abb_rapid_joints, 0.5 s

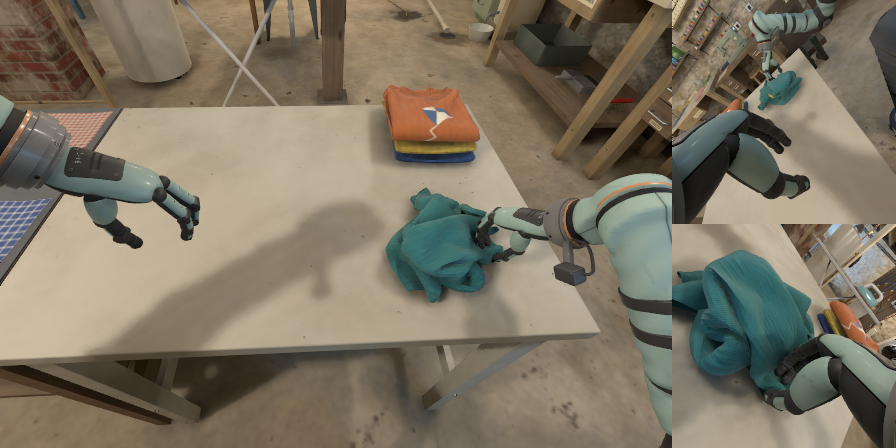R joints 28 40 9 122 90 -113 34, 496 -283 18, 1 1 -100, 86 50 1, 17, tips 13 25 104, 17 56 105, 4 54 105. L joints 95 92 -66 125 137 -65 -5, 438 179 159, 0 1 -100, -26 97 1, 40, tips 13 -13 104, 18 -66 105, 4 -66 105. Torso joints 140. Base. Head -3 35. Camera 218 -4 441, 63 -4 -78, -5 -100 1
T_ROB_R: MoveAbsJ [27.9,40.2,9.4,121.9,90.5,-113.2,33.9], vmax, fine, tool0;
T_ROB_R: g_MoveTo 17.5;
T_ROB_R: Set_thumb [12.9,24.9,104.4];
T_ROB_R: Set_index [17.3,55.8,104.7];
T_ROB_R: Set_middle [3.6,54.0,105.0];
T_ROB_L: MoveAbsJ [95.5,91.5,-65.6,125.0,136.9,-65.3,-4.6], vmax, fine, tool0;
T_ROB_L: g_MoveTo 39.9;
T_ROB_L: Set_thumb [12.7,-13.1,104.4];
T_ROB_L: Set_index [17.7,-65.6,105.5];
T_ROB_L: Set_middle [3.5,-65.6,105.1];
Set_torso [139.9];
Set_base [0.0,0.0,0.0];
Set_head [-3.0,35.4];

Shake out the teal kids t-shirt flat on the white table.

T_ROB_R: MoveAbsJ [28.1,40.1,9.0,121.1,90.1,-113.2,33.6], vmax, fine, tool0;
T_ROB_R: g_MoveTo 0.0;
T_ROB_R: Set_thumb [13.0,32.5,104.5];
T_ROB_R: Set_index [17.9,48.5,105.3];
T_ROB_R: Set_middle [3.7,45.2,105.2];
T_ROB_L: MoveAbsJ [95.6,91.4,-65.6,124.9,136.9,-65.4,-4.4], vmax, fine, tool0;
T_ROB_L: g_MoveTo 40.0;
T_ROB_L: Set_thumb [12.8,-12.7,104.4];
T_ROB_L: Set_index [17.6,-65.6,105.5];
T_ROB_L: Set_middle [3.6,-65.7,105.1];
Set_base [0.0,-0.1,0.0];
